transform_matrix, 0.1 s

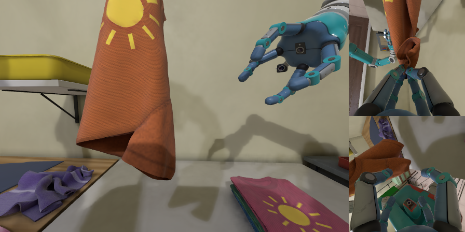R 398 -135 340, -11 76 -64, -89 -36 -27, 76, tips 0 -45 123, 44 0 123, 0 45 123, -45 0 123. L 407 100 620, 26 -72 -64, 58 65 -49, 1, tips 0 4 122, 8 0 127, 0 -10 125, -6 0 127. Base. Head 3 6. Camera 169 5 300, 99 5 -10, 5 -100 0
right matrix: 0.436 -0.893 -0.112 0.398 -0.545 -0.361 0.757 -0.135 -0.717 -0.269 -0.644 0.340; gripper: 0.076; thumb: 0.000 -0.045 0.123; index: 0.044 0.000 0.123; middle: 0.000 0.045 0.123; ring: -0.045 0.000 0.123
left matrix: -0.772 0.579 0.264 0.407 0.243 0.652 -0.718 0.100 -0.588 -0.490 -0.644 0.620; gripper: 0.001; thumb: 0.000 0.004 0.122; index: 0.008 0.000 0.127; middle: 0.000 -0.010 0.125; ring: -0.006 0.000 0.127
base: 0.000 0.000 0.000
head: 0.052 0.100

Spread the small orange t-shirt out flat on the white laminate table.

right matrix: 0.288 -0.942 -0.173 0.398 -0.563 -0.313 0.765 -0.126 -0.774 -0.123 -0.621 0.327; gripper: 0.077; index: 0.045 0.000 0.123; middle: 0.000 0.045 0.122
left matrix: -0.771 0.579 0.263 0.406 0.244 0.651 -0.719 0.100 -0.588 -0.490 -0.644 0.620; gripper: 0.000; thumb: 0.000 -0.021 0.102; index: -0.037 0.000 0.085; middle: 0.000 0.031 0.087; ring: 0.039 0.000 0.085
head: 0.052 0.102
